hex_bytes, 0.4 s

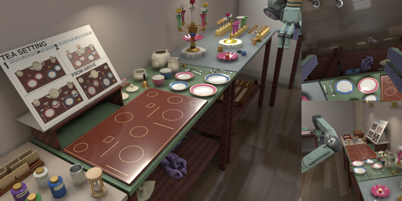R 539 361 1034, 0 100 0, -70 0 -71, 117. Base. Camera 643, -4 49 87, 100 9 0

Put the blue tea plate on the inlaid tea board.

6DD7648D3857805AA07A6800800800
